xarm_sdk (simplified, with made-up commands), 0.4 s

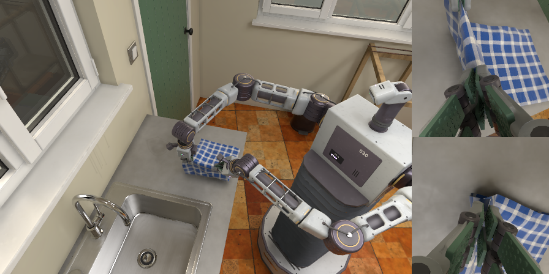R 632 -436 1036, -9 -10 -99, -73 -67 14, 5. L 530 -315 1043, 7 -63 -77, -66 -61 44, 3. Camera 974 276 2090, -35 -56 -75, -85 52 1
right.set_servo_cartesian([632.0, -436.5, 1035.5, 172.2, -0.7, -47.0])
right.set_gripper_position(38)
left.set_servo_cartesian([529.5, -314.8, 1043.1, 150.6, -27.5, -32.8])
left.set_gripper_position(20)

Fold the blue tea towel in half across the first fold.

right.set_servo_cartesian([676.0, -396.8, 978.3, 167.2, -0.2, -47.0])
right.set_gripper_position(37)
left.set_servo_cartesian([568.0, -278.7, 988.6, 156.6, -28.8, -35.6])
left.set_gripper_position(14)
